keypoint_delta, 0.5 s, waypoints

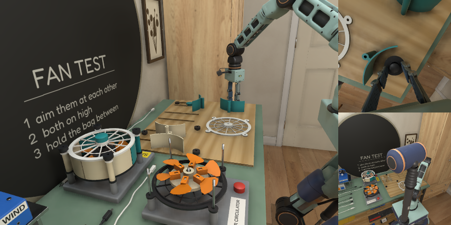R 328 401 1155, 0 100 0, -33 0 94, 45. Base. Camera 442, -2 36 93, 100 6 0

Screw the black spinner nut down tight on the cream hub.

R500500500485500543515500457
